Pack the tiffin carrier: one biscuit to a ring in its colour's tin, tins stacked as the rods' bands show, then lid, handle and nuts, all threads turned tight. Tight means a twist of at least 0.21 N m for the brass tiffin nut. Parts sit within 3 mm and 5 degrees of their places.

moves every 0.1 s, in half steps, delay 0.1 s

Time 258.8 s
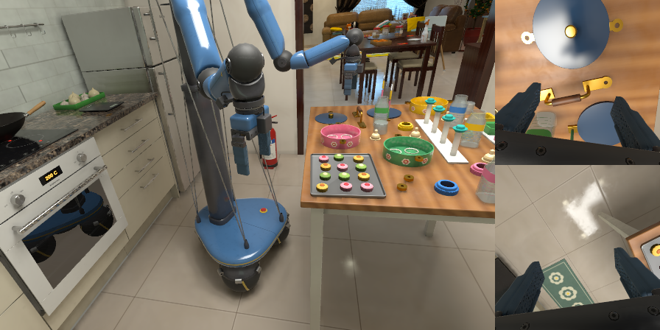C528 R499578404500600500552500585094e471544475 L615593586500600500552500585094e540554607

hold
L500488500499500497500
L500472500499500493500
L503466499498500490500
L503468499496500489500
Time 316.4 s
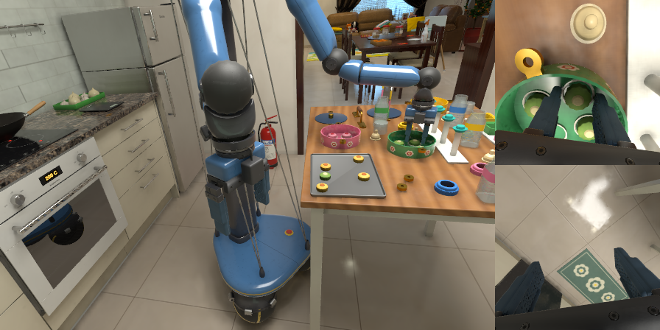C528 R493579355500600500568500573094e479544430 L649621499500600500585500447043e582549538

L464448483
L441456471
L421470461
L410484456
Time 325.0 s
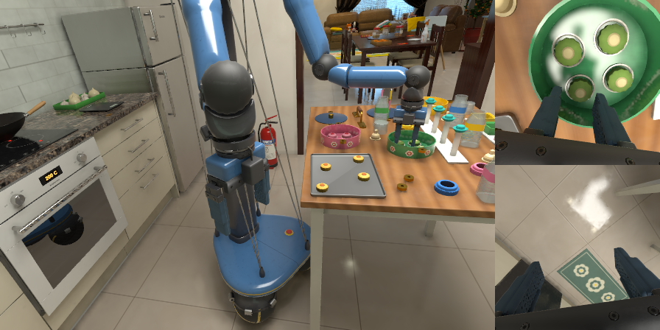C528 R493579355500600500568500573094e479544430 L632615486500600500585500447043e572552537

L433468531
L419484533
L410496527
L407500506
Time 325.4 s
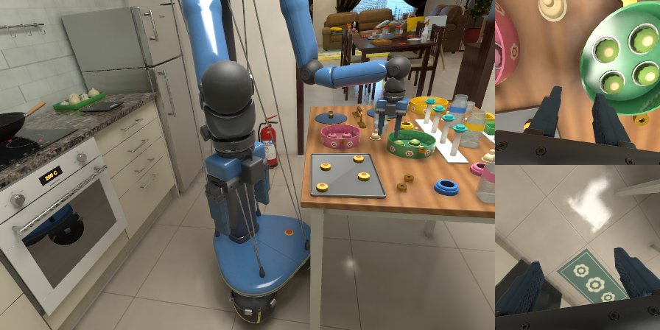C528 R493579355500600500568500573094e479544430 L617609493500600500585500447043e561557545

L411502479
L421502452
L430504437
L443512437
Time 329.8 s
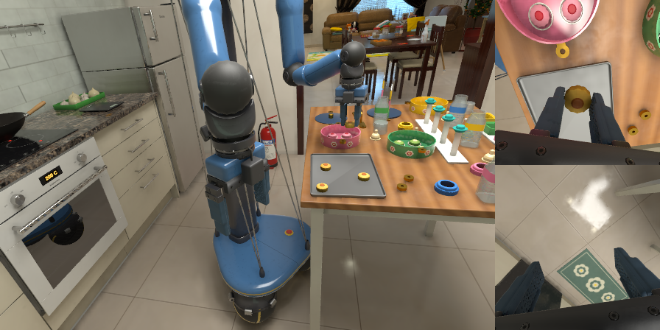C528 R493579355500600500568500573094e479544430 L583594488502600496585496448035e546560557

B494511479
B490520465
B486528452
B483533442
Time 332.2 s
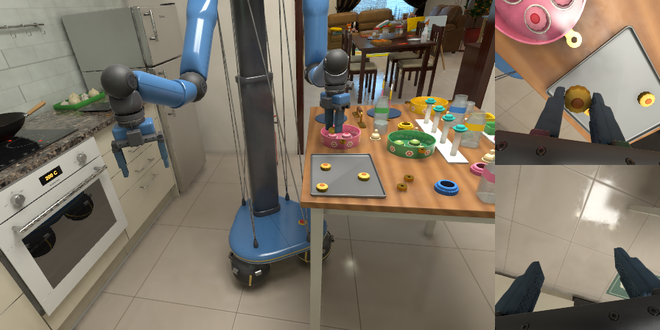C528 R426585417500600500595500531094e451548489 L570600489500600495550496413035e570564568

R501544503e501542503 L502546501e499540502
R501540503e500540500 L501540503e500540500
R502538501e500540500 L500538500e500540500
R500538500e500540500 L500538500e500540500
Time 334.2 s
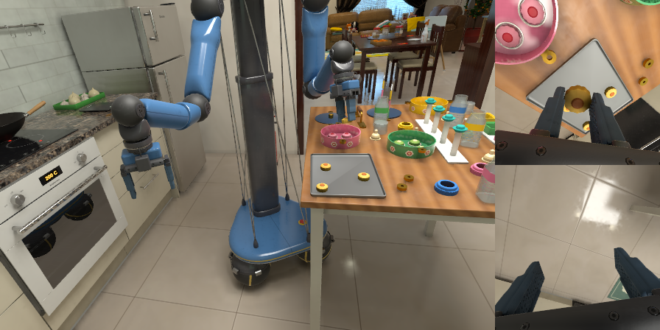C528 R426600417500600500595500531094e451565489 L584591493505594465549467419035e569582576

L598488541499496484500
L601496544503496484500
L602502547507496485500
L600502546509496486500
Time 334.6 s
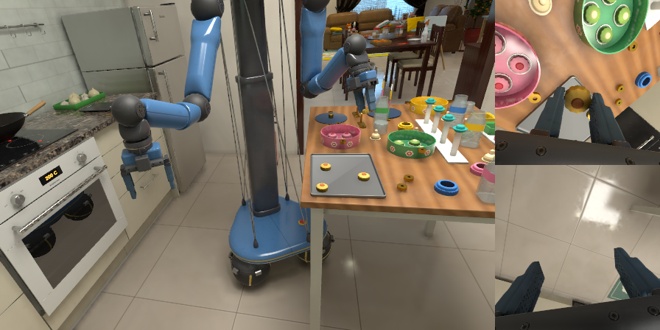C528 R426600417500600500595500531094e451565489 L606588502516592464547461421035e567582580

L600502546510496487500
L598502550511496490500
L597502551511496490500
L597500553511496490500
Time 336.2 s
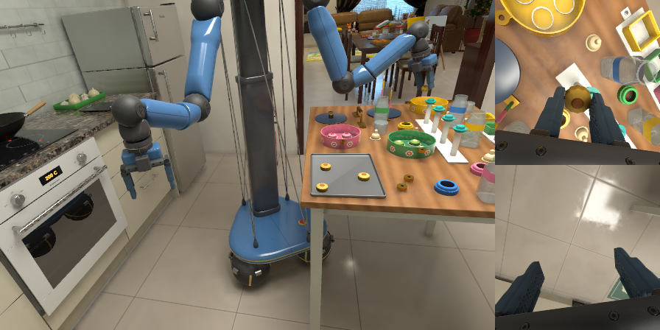C528 R427600417500600500595500531094e451565489 L684588555528596495549481415035e600577567

L572500577507498510500
L570500576507498514500
L567502575505498518500
L552506559503500517500
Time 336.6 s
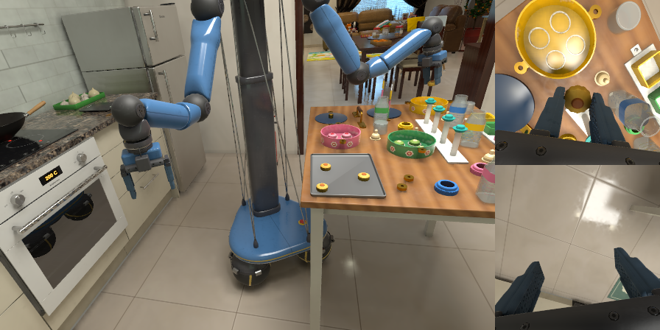C528 R426600417500600500595500531094e451565489 L700588572518598500552490415035e616569572

L539508544501500516500
L532508537501498518500
L532510537500500520500
L539528544500500513500
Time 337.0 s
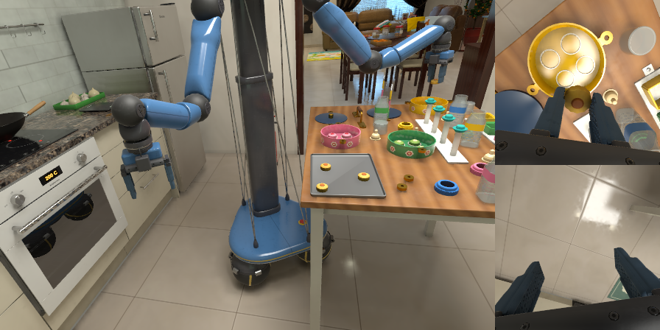C528 R427600417500600500595500531094e451565489 L709591582504600500553498415035e630560576

L545546550
L538564542
L526570530
L515560516
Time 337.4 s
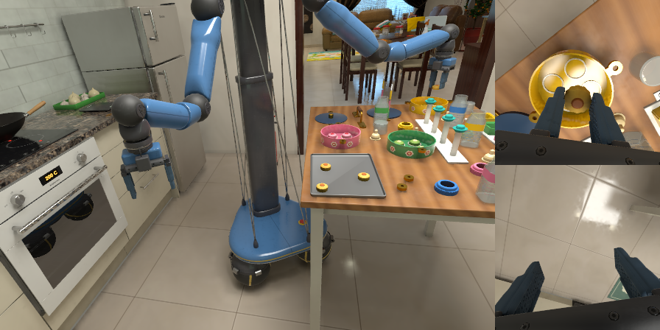C528 R427600417500600500595500531094e451565489 L717602591499600500553501415035e638551581

L506542505
L500522500
hold
hold
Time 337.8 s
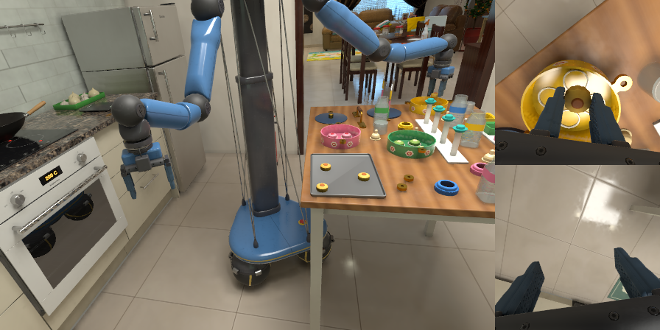C528 R427600417500600500595500531094e451565489 L719610593500600500553500415035e640549582

hold
hold
L501500498
hold
hold
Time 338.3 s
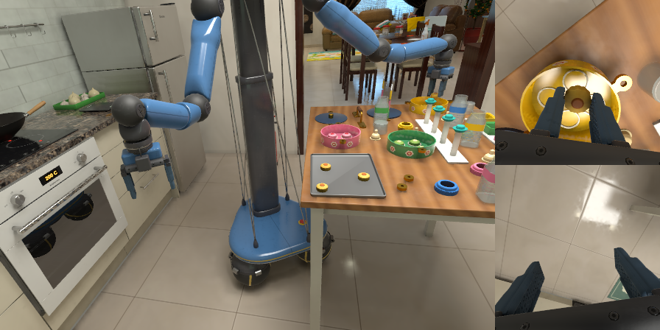C528 R427600417500600500595500531094e451566489 L719610593500600500553500415035e639549582

hold
L499516502
L498536504
L497548505
L498550504
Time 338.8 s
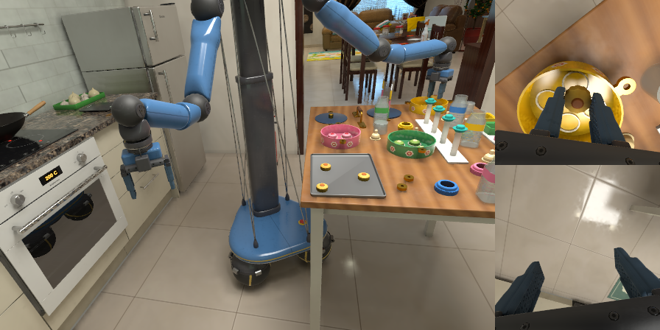C528 R426600417500600500595500531094e451566489 L719614593500600500553500415035e640549582

L499540502
L500526500500500500508
L500512500
hold
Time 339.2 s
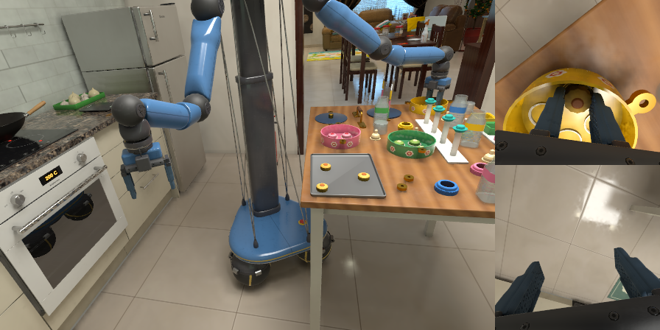C528 R427600417500600500595500531094e451565489 L718623593500600500553500415035e641547582

hold
hold
hold
L500482500
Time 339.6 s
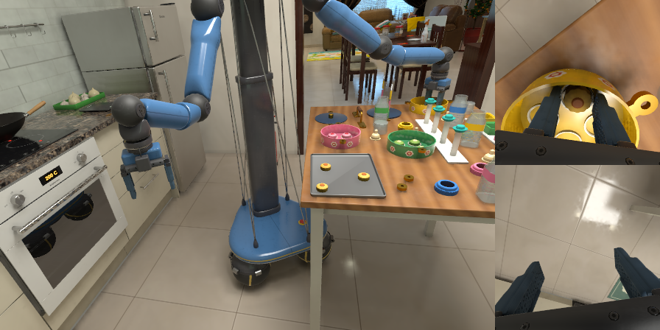C528 R427600417500600500595500531094e451566489 L718623593500600500553500415043e641547582

L498462499
L495436496
L489418491
L481412480
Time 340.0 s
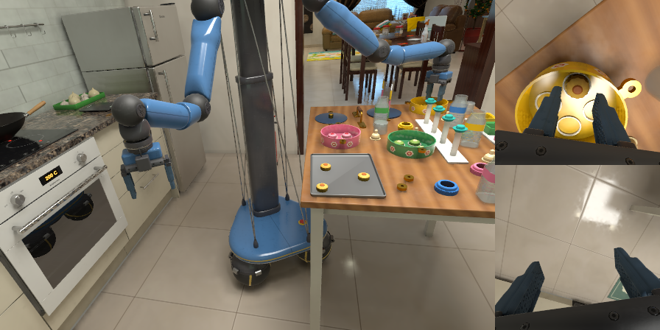C528 R427600417500600500595500531094e451566489 L718613593500600500553500415043e639550582

L471418467
L459432455
L451448444500500500500
L445466433500500487500
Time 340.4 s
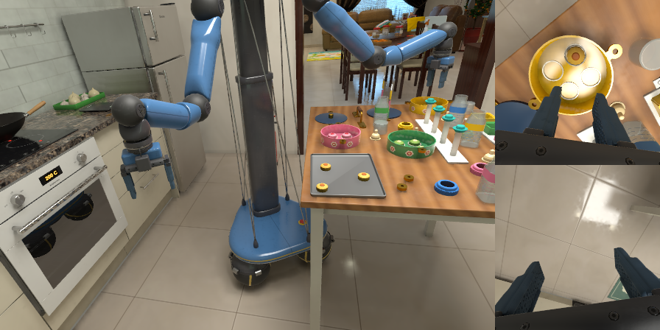C528 R427600417500600500595500531094e451566489 L710596585501600501553500415043e634556578

L439480426499502473500
L435490422498502475500
L433496421497500483500
L431500420495500487500
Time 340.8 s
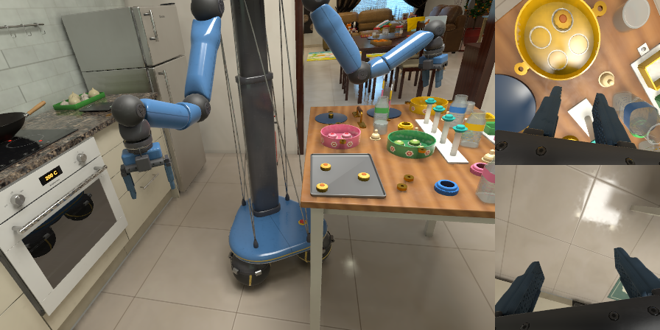C528 R426600417500600500595500531094e451566489 L697591568518598500552491415043e618569572

L431502420494502489500
L432502418494502493500
L432502418494502495500
L431502420491502496500
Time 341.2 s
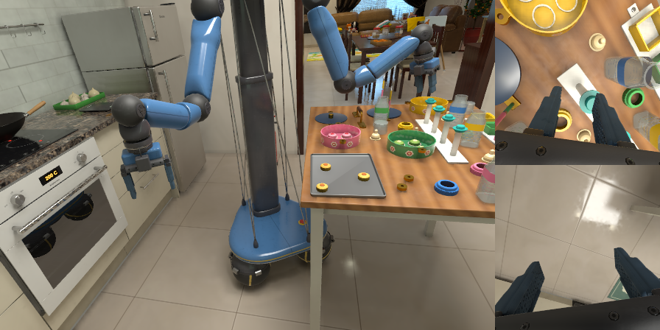C528 R427600417500600500595500531094e451566489 L681591550525597496550484415043e602576567

L429504419490502498500
L429504419491502500500
L429504419492502503500
L429506419492502503500
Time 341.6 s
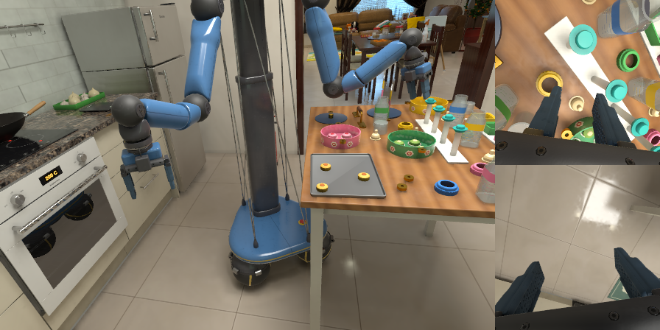C528 R426600417500600500595500531094e451566489 L666592533527596490548477415043e590580565

L429508421491502505500
L429508421492502507500
L429506421492504507500
L427508420494504508500
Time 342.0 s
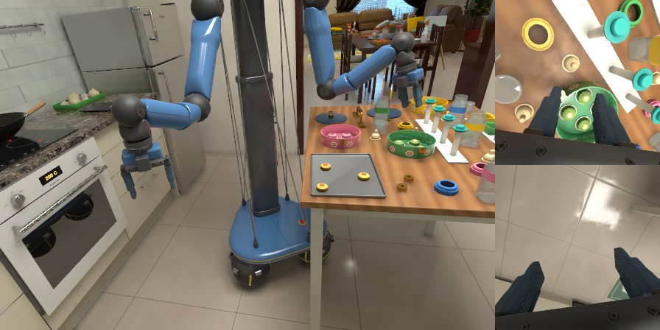C528 R426600417500600500595500531094e451566489 L649593515523596484548475416043e582581564

L427510420494502508500
L429510419496502509500
L429510419498502510500
L429512421498502510500
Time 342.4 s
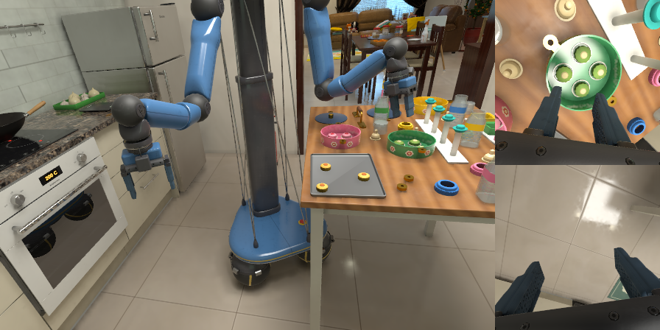C528 R426600417500600500595500531094e451566489 L633595498517597481548475416043e580581562

L426512422499502511500
L429512421502502510500
L429512421502502510500
L428514423504502511500
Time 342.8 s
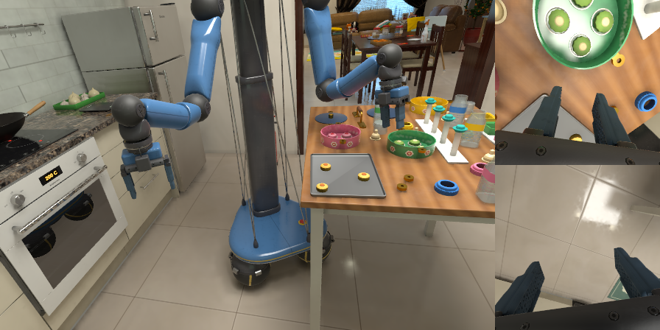C528 R427600417500600500595500531094e451566489 L617598480510598482548479415043e580580555

L428514423507502510500
L427512425507502508500
L427512425510502507500
L430518428515502507500
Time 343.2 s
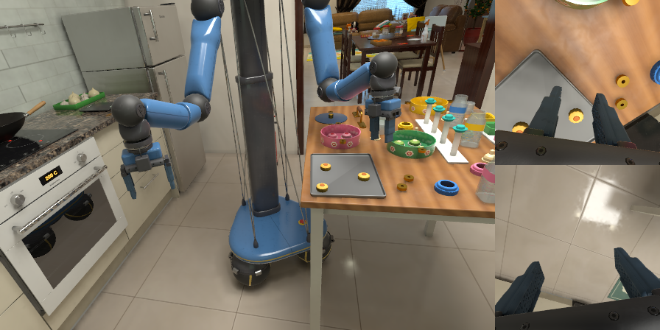C528 R427600417500600500595500531094e451566489 L601601464504599488548487413043e579577543

L432524431519500507500
L442538440515500505500
L455550450507500503500
L473550472
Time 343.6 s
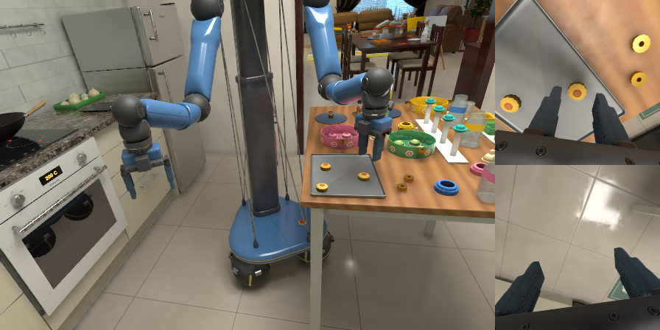C528 R426601417500600500595500531094e451566489 L586609449500600500548500412043e576570527

L490538489
L498522499
L501506503500502500500
hold
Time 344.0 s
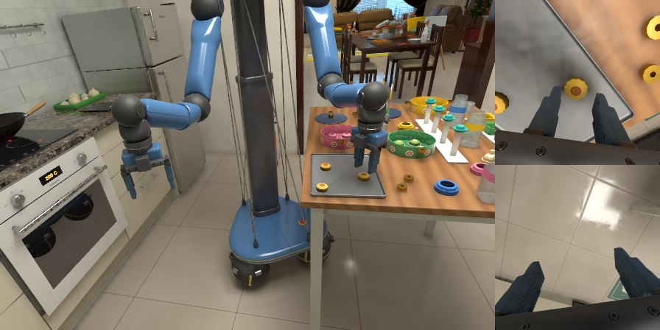C528 R427600417500600500595500531094e451566489 L584616447500600500548500412043e575569525

L500500500500500500500
hold
L499508502
L501518503
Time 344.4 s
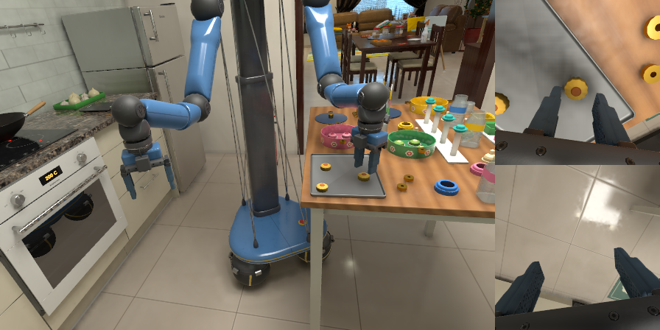C528 R426601417500600500595500531094e451566489 L584616447500600500548500412043e575569525

L501524503
L499526502
L499524502
L500518500
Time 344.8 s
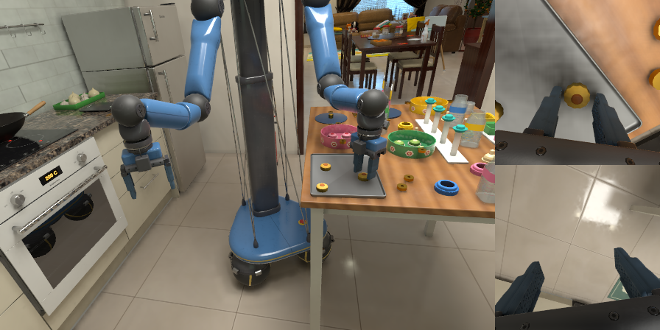C528 R427600417500600500595500531094e451566489 L584621447500600500548500412043e575569526

L500508500
hold
hold
L500500500500500500490
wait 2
